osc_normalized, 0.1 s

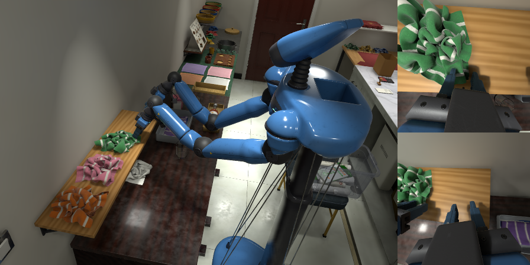R 738 -240 389, 62 17 -76, 26 -97 -1, 30. L 740 -66 321, 44 -2 -90, -14 -99 -5, 38. Base. Camera 279 1160 1247, 9 -82 -57, -98 -16 7

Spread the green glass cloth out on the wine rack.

[0.000, 0.000, 0.000, 0.000, 0.000, 0.000, 0.36, 0.008, 0.001, -0.018, 0.000, 0.001, 0.005, 0.20, 0.000, 0.000, 0.000]
